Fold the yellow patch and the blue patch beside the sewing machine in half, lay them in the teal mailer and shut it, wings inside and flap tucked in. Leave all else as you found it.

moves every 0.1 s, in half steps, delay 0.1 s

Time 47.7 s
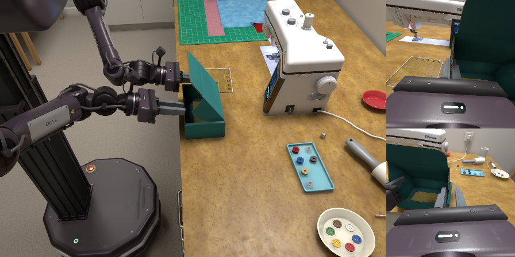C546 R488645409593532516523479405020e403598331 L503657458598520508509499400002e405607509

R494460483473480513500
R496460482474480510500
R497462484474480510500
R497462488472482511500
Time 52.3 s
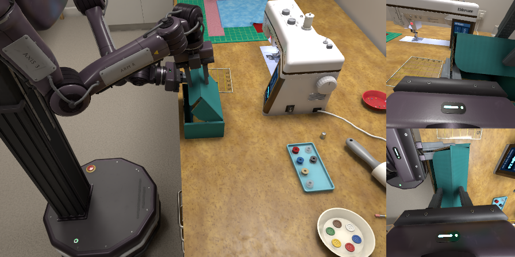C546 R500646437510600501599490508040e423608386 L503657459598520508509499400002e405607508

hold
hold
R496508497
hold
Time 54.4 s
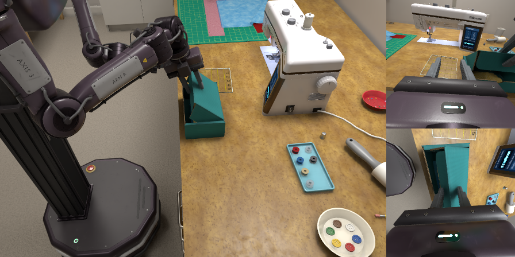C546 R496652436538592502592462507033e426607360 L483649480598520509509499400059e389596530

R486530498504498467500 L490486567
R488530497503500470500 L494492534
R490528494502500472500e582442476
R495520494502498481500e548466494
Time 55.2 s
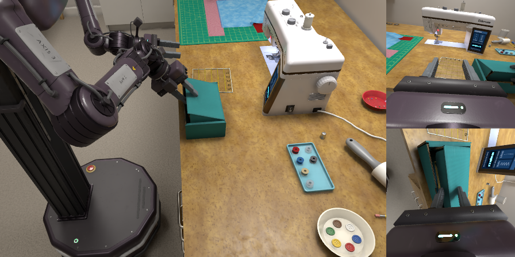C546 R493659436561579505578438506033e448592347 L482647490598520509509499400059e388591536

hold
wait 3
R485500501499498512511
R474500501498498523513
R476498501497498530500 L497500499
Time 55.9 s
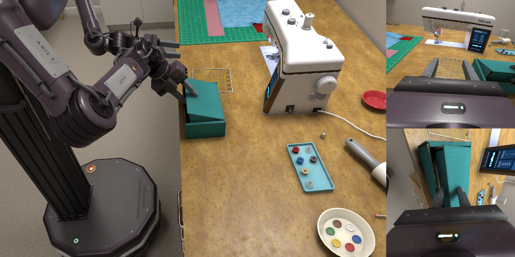C546 R492659436557582505582443507033e441597347 L482648490598520509510499400059e388591536

R486498498497500535500
R491506495497500535500
R490514494497502530500
R490522494498502519500
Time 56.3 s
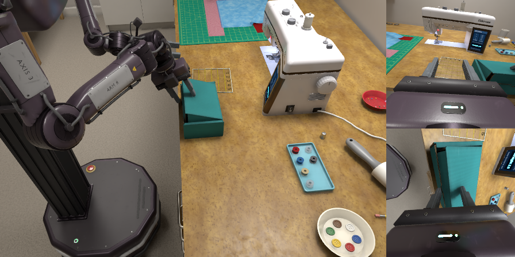C546 R488660436534594503593466509046e421608359 L482648490598519509510499400059e388591536

R493524495498500510500
R496522495
R498518496
R499514498
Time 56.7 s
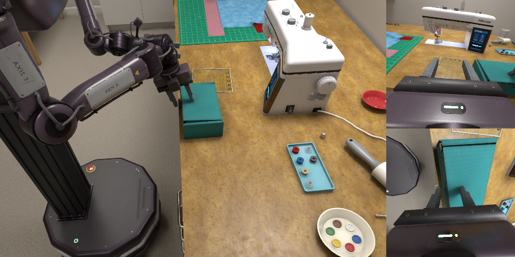C546 R487664435527596502596472509046e420609361 L482648490598520509510499400059e388591536

R499512498
hold
hold
R488470494 L499498498
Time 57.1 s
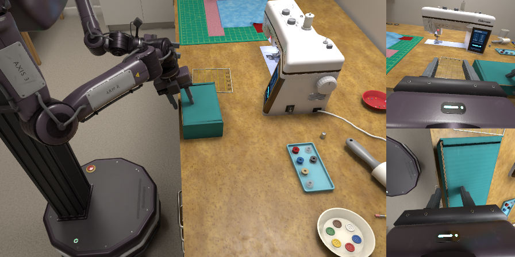C546 R487666435528596502596472509046e420609360 L482648490598519509510499400059e388591536

R478438486500500500507
R469428464
R460438437500500500514
R459444420
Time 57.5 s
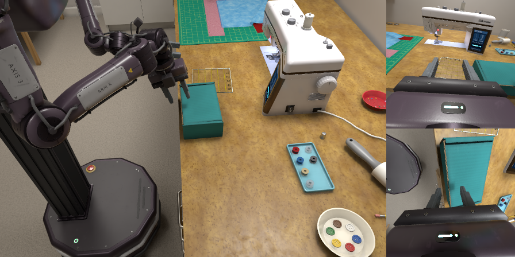C546 R482654430528596502596472509054e410609356 L482648490598520509509499400059e388591536

R462450421
R476470451
R492490484
R501498497
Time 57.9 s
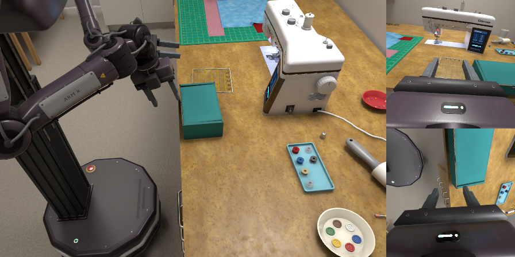C546 R475646417528596503596472509060e399608353 L482647489598519509509499400059e388591536

hold
hold
hold
hold
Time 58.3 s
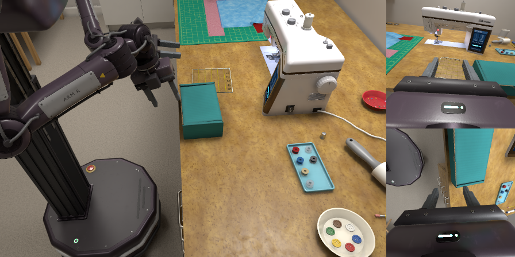C546 R476646417527596502596472509060e399608353 L482648490598520509510499400059e388591536

hold
hold
hold
hold
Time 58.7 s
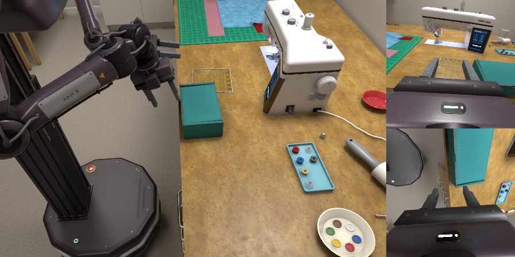C546 R476646417528596502596472509060e399608353 L482648490598520509510499400059e388591536

hold
hold
hold
hold
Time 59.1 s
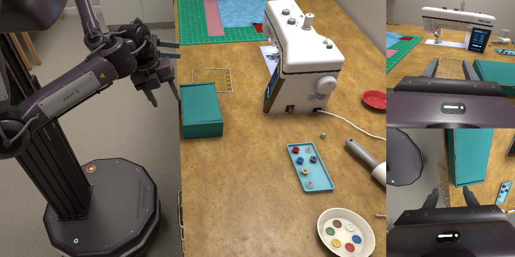C546 R476646417528596502596472509060e399608353 L482648490598520509510499400059e388591536

done
